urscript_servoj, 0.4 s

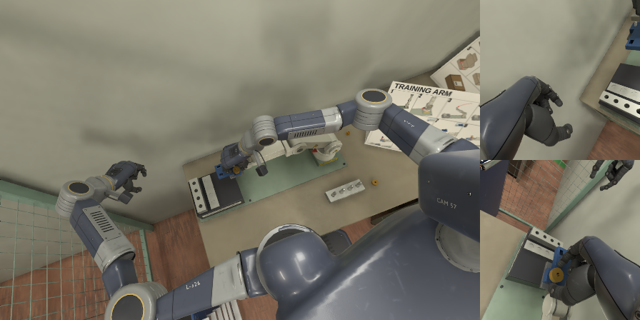R joints -13 73 -80 66 71 -55 -2, 423 249 284, 1 -1 -100, 19 98 0, 18, tips 15 24 124, 15 70 126, 6 43 74, -10 40 64, -22 39 58. L joints 82 91 -91 55 124 -70 -63, 473 559 363, 0 0 -100, -87 50 0, 21, tips 15 -22 124, 15 -72 125, 6 -43 74, -10 -40 66, -22 -39 60. Torso joints 707. Base. Camera 98 245 1065, 41 -3 -91, -34 -93 -13
servoj([-0.2337, 1.2753, -1.3956, 1.1469, 1.2385, -0.9596, -0.0347]) # right
rq_move(207) # right
set_thumb([0.015, 0.024, 0.124]) # right
set_index([0.015, 0.070, 0.126]) # right
set_middle([0.006, 0.043, 0.074]) # right
set_ring([-0.010, 0.040, 0.064]) # right
set_little([-0.022, 0.039, 0.058]) # right
servoj([1.4313, 1.5912, -1.5904, 0.9633, 2.1653, -1.2303, -1.0910]) # left
rq_move(199) # left
set_thumb([0.015, -0.022, 0.124]) # left
set_index([0.015, -0.072, 0.125]) # left
set_middle([0.006, -0.043, 0.074]) # left
set_ring([-0.010, -0.040, 0.066]) # left
set_little([-0.022, -0.039, 0.060]) # left
set_torso([0.707])
set_base([0.000, 0.000, 0.0000])

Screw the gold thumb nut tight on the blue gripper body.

servoj([-0.3877, 1.2950, -1.2200, 0.7339, 1.6628, -1.2298, -1.0403]) # right
set_index([0.015, 0.069, 0.125]) # right
set_middle([0.006, 0.044, 0.075]) # right
set_ring([-0.010, 0.040, 0.066]) # right
set_little([-0.021, 0.039, 0.059]) # right
servoj([1.4320, 1.5904, -1.5908, 0.9639, 2.1651, -1.2297, -1.0918]) # left
rq_move(198) # left
set_little([-0.021, -0.039, 0.059]) # left
set_base([0.000, 0.000, -0.0004])
